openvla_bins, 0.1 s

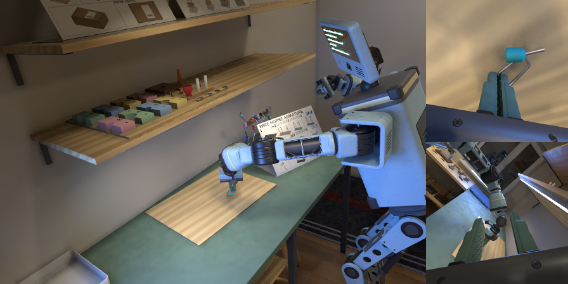R 542 -249 1666, -58 39 -71, -50 -87 -7, 36. L 100 234 1626, 14 77 63, -99 9 12, 3. Base. Camera 916, -12 -91 -40

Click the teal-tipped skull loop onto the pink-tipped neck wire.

128 128 128 128 128 128 83 132 119 126 132 137 137 1 128 128 128
